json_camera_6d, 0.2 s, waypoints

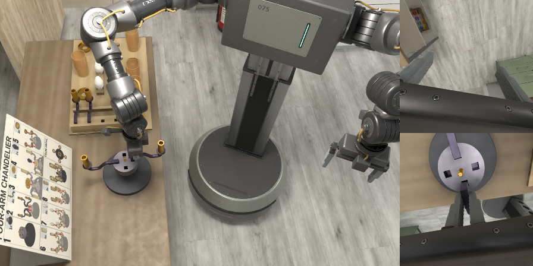R -218 71 1387, -7 53 85, -17 -84 51, 11. L 387 96 1061, -6 53 85, 94 32 -13, 110. Base. Camera 1369, 6 -53 -85
{"right": {"position": [-0.218, 0.071, 1.387], "rotation": [-0.982, 0.109, -0.155, -0.173, -0.843, 0.508], "gripper": 0.011}, "left": {"position": [0.387, 0.096, 1.061], "rotation": [0.339, -0.787, 0.516, 0.938, 0.321, -0.128], "gripper": 0.110}, "base": [0.000, 0.000, 0.000]}

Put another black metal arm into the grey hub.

{"right": {"position": [-0.219, 0.073, 1.393], "rotation": [-0.979, 0.125, -0.162, -0.191, -0.837, 0.513], "gripper": 0.000}, "left": {"position": [0.387, 0.096, 1.061], "rotation": [0.340, -0.786, 0.516, 0.938, 0.321, -0.128], "gripper": 0.110}, "base": [0.000, 0.000, 0.001]}
